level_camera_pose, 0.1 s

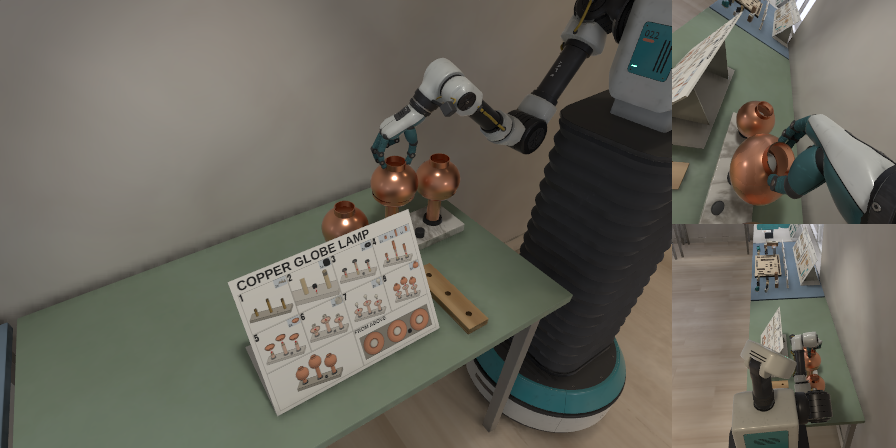R 122 570 929, -1 100 0, -99 -1 -13, 47, tips 15 15 124, 23 77 125, 6 77 125, -10 43 56, -22 41 51. Base. Camera 857, -3 64 77, 100 5 0
R530642482499600500401499487047t500500500i500500500m500500500r500500500l500500500 B500500500

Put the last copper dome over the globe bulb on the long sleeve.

R530643482499600500401499487033t501518498i500492499m500490498r500499500
